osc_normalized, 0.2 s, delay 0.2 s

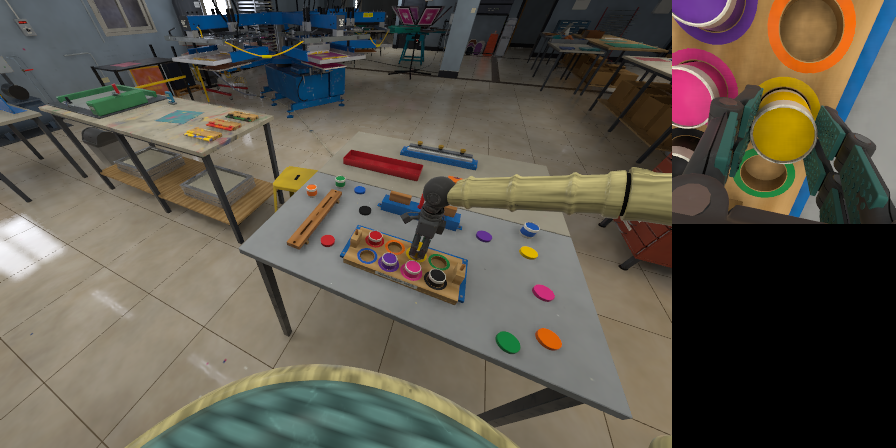R 716 -131 67, 0 0 -100, 98 -20 0, 47. Base. Head 14 43. Camera 131 19 679, 70 18 -69, 24 -97 0

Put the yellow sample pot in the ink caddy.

[0.000, -0.001, -0.021, 0.000, 0.000, 0.000, -0.08, 0.000, 0.000, 0.000, 0.000, 0.000]
